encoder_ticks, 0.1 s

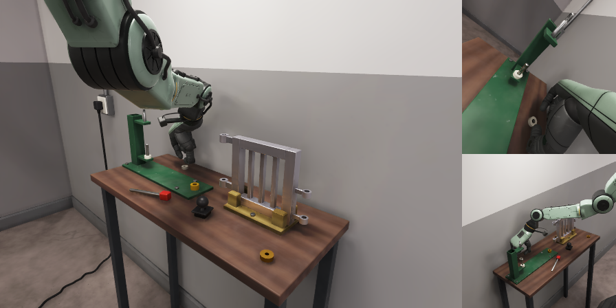R joints -27 28 54 24 -51 -55, 634 363 740, 13 -5 -99, 36 93 0, 20, tips 22 29 129, 23 83 130, 8 52 89, -13 49 79. Torso joints 680. Camera 58 -261 1043, 76 57 -31, 61 -79 2
1741,2368,2662,2321,1466,1426,20,22,29,129,23,83,130,8,52,89,-13,49,79,680

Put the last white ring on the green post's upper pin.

1748,2385,2622,2348,1473,1392,20,23,28,129,22,83,130,8,52,89,-13,49,79,680
